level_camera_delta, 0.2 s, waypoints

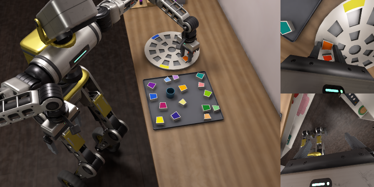R -262 880 531, 0 100 0, -52 0 -85, 110. L 205 1136 1144, 0 100 0, -63 0 77, 41. Base. Camera 1172, -2 78 63, 100 3 0

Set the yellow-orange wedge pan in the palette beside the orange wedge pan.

R500500500 L499483490500493500500 B500500500
